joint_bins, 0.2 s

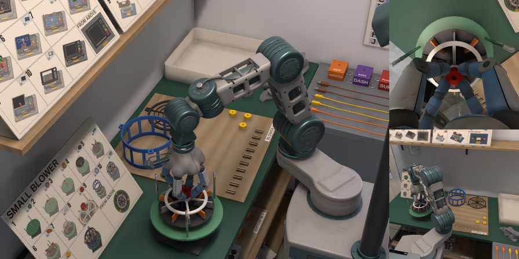R joints 32 -80 11 101 0 68 137, 443 181 1017, 0 0 -100, 1 -100 0, 27, tips 0 -22 157, 23 0 157, 0 24 157, -23 0 157. Torso joints 591. Base. Camera -26 1258 2218, 29 -71 -64, -93 -36 -2

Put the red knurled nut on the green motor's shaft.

124 134 126 131 126 127 209 21 128 124 130 135 127 131 128 136 131 120 127 131 128 128 128 128
